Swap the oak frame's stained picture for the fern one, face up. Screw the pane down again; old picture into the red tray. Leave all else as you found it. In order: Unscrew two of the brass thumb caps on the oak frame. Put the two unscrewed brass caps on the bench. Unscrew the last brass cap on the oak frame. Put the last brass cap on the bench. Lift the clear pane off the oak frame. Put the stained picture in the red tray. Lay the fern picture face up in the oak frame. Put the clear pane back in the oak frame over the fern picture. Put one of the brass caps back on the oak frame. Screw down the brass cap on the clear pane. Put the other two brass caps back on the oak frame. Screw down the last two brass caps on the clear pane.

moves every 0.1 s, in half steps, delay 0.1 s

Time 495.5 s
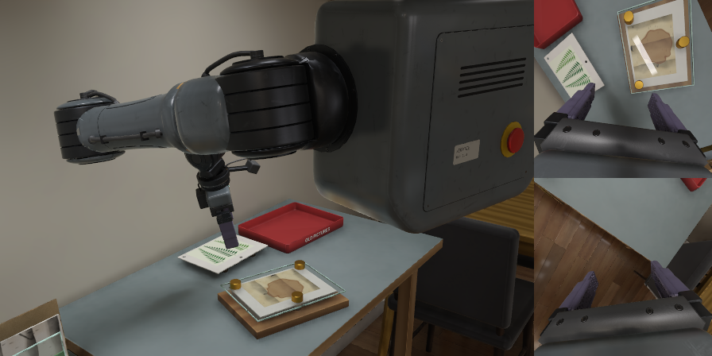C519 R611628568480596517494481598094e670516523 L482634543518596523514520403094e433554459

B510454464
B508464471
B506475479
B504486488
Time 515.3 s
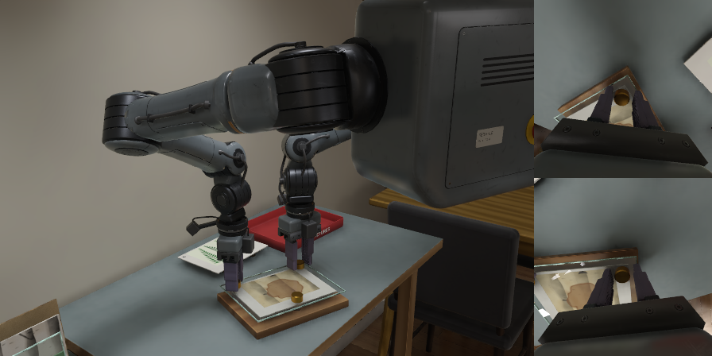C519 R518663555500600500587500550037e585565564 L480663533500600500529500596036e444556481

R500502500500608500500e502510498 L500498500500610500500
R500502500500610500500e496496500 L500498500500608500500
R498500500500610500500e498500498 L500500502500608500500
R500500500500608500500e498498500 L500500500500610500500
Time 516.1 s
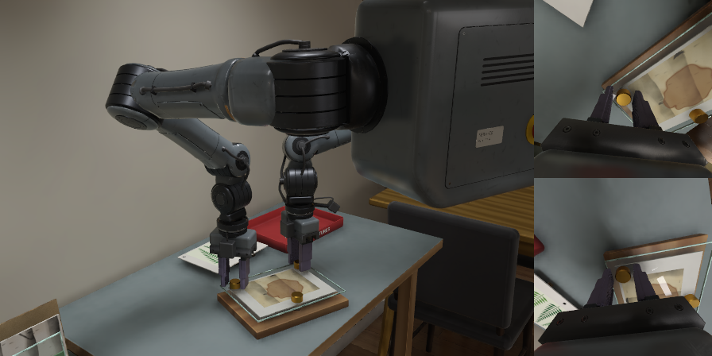C519 R518663555499600500541501409037e586568563 L480663532500600500592500461036e446546487

R500500500500610500500e498500500 L498500498500608500500e500502498
R500502500500608500500e498502498 L500500500500610500500e498502500
R500500500500608500500e500500498 L500500500500610500500e498500502
R500500500500610500500 L500500500500610500500
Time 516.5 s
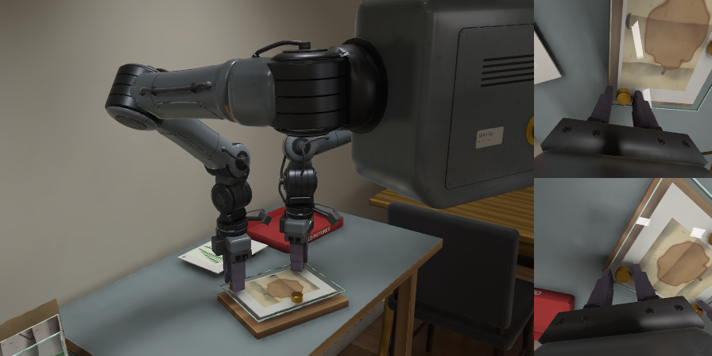C519 R518663555499600500460500408037e586568563 L480663532500600500533500406036e446547486

R500500500500602500500 L500500502500602500500
R502500500498562500500 L500500500500562500500
R500500500498522500500 L500500500500522500500
R498500500500504500500
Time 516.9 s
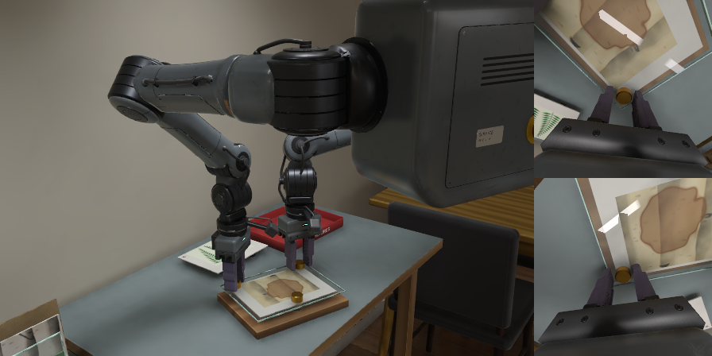C519 R518663555500600500411500454037e587572562 L480663532500600500466500406036e447544488

R498500498500500500464 L500500500500500500464
R500500500
hold
hold
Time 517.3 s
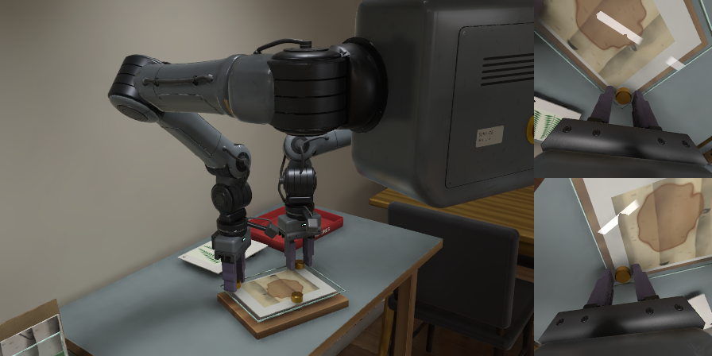C519 R518663555500600500410500456037e587572562 L480663532500600500464500407036e447543489

hold
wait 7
L502498504
hold
hold
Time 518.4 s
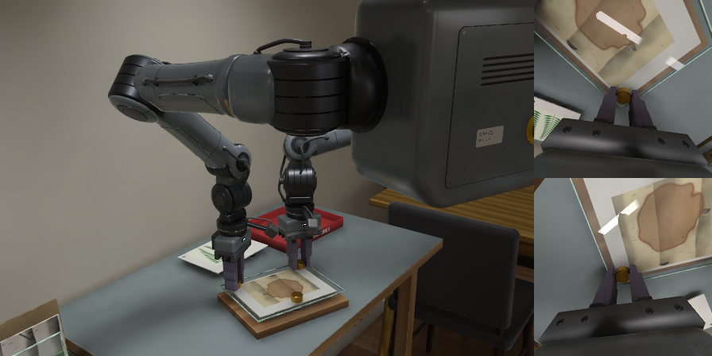C519 R518663555500600500410500456025e587572562 L480663532500600500464500407025e447543489

R500500500500452500500e495482507 L502498504500452500500
R500500500500406500500 L502498504500406500500
R500500500500392500500 L502498504500392500500
R500500500500392500500 L502498504502390500500
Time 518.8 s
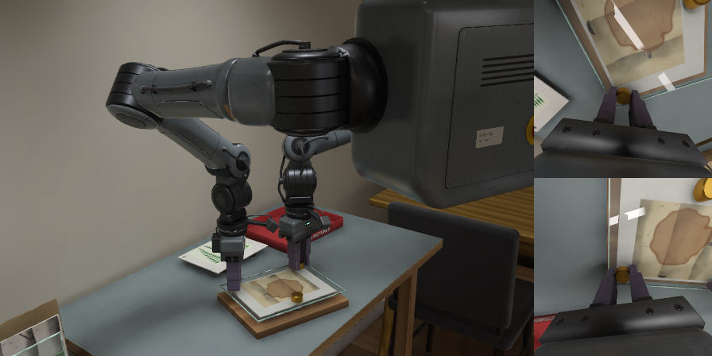C519 R518663555500600500439500421025e586569563 L480663532499600500508500400025e446546487

R500500500500390502500e489466507 L502498504502388500500
R500500500500390502500 L501498506502388500500
R500500500500390500500 L501498506502390500500
R500500500500392500500 L500498504502390500500
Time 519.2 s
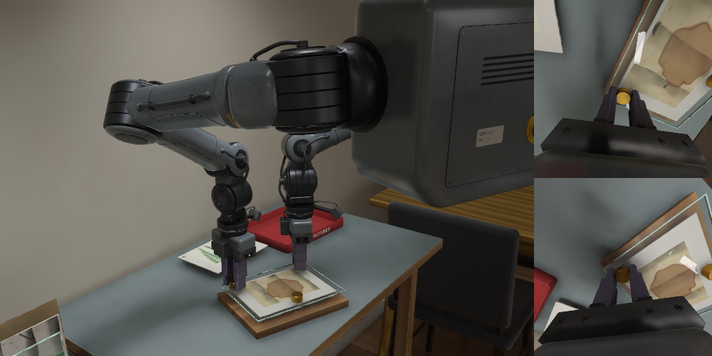C519 R518663555500600500517500402025e583562564 L480663532499600499579500439025e445552483

R500500500500392500500e484466502 L501498506502388500500
R500500500500390500500 L499498506502388500500e496520486
R500500500500390500500 L499498506502390500500
R500500500500390502500 L499498506502390502500
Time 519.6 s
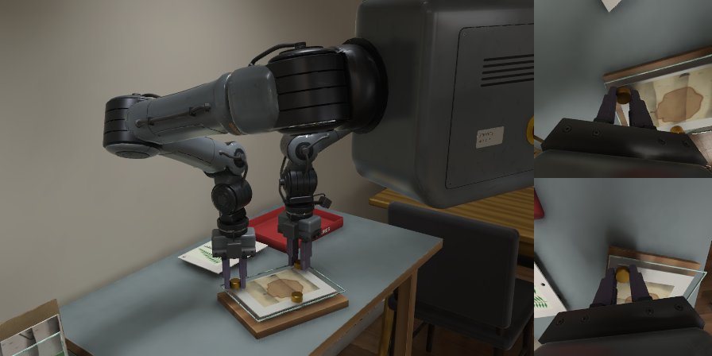C519 R518663555500600500585500447025e580555565 L480663532500600499598500518025e444558480

R500500502500390502500 L497498506502388502500
R500500502502390500500e475462491 L496498504502388502500
R500500502502392500500 L496498504502388502500
R500500502500392500500e489480495 L496498504500388502500e501516490
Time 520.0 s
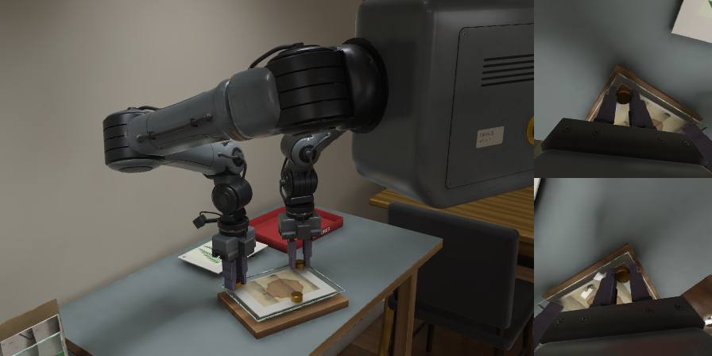C519 R518663555500600500596500527025e575547564 L481663532500600500553500585025e444563477

R500498502500390500500e500496500 L496498502500388500500
R500498502500390500500e504500502 L496498502500390500500
R498498500500392500500e502502502 L496498500500390502500e502508496
R498498500500392500500e500498500 L496498500500388502500e500500498
